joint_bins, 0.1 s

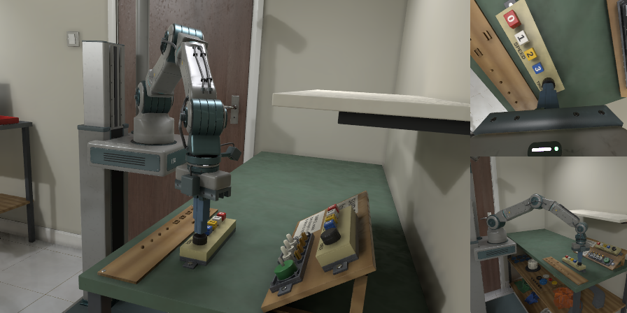R joints 48 60 -10 63 10 58 -127, 457 -532 865, 0 -1 -100, 93 -37 0, 0. Torso joints 535. Base. Camera 710 -1198 1164, -27 94 -20, 96 28 6

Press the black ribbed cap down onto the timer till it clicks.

128 127 128 128 128 129 128 93 128 128 128 128
